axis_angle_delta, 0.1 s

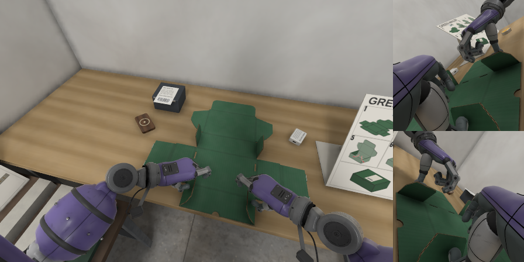R 376 -68 56, 25 42 -87, 46 74 49, 30, tips 16 16 107, 16 78 108, 6 44 75, -10 40 67. L 376 72 57, 26 -42 -87, -46 74 -49, 30, tips 16 -16 107, 16 -78 108, 6 -44 75, -10 -40 66. Base. Camera 144 19 573, 63 16 -76, 24 -97 0

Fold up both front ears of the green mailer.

right position: 0.2 1.9 -1.3; rotation: -0.33 0.21 -0.92 7.2; gripper: 3.1; thumb: 0.0 -0.1 0.1; index: 0.0 0.0 0.0; middle: 0.0 0.0 0.0; ring: 0.0 0.0 0.0
left position: 0.3 -1.7 -1.5; rotation: 0.33 0.23 0.92 7.3; gripper: 3.0; thumb: 0.0 0.1 0.0; index: 0.0 0.0 0.0; middle: 0.0 0.0 0.0; ring: 0.0 0.0 0.0
base: 0.0 0.0 0.0
